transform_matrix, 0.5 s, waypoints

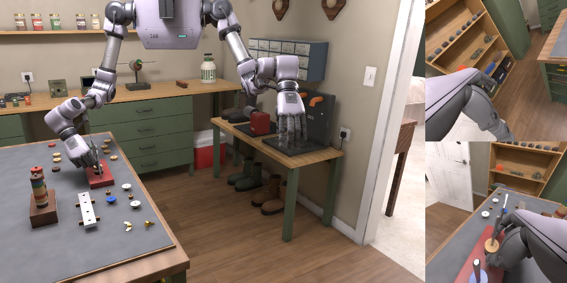R 446 -239 73, -25 35 -90, 86 51 -4, 22, tips 15 21 124, 23 72 126, 5 44 68, -12 42 61, -27 38 55. L 592 425 254, 0 0 -100, -100 0 0, 96, tips 15 12 123, 26 -105 124, 5 -106 125, -16 -106 122, -40 -102 103. Base. Camera 1496 253 584, -93 -4 -36, -5 100 0
right matrix: -0.447 0.858 -0.253 0.446 0.787 0.512 0.345 -0.239 0.426 -0.045 -0.904 0.073; gripper: 0.022; thumb: 0.015 0.021 0.124; index: 0.023 0.072 0.126; middle: 0.005 0.044 0.068; ring: -0.012 0.042 0.061; little: -0.027 0.038 0.055
left matrix: 0.000 -1.000 0.001 0.592 -1.000 0.000 -0.001 0.425 0.001 -0.001 -1.000 0.254; gripper: 0.096; thumb: 0.015 0.012 0.123; index: 0.026 -0.105 0.124; middle: 0.005 -0.106 0.125; ring: -0.016 -0.106 0.122; little: -0.040 -0.102 0.103
base: 0.000 0.000 0.000

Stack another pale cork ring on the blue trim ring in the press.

right matrix: -0.449 0.857 -0.254 0.457 0.786 0.514 0.344 -0.302 0.425 -0.045 -0.904 0.097; thumb: 0.015 0.020 0.124; index: 0.022 0.072 0.126; middle: 0.005 0.044 0.074; ring: -0.012 0.040 0.066; little: -0.027 0.038 0.059
left matrix: 0.000 -1.000 0.001 0.592 -1.000 0.000 -0.002 0.425 0.002 -0.001 -1.000 0.254
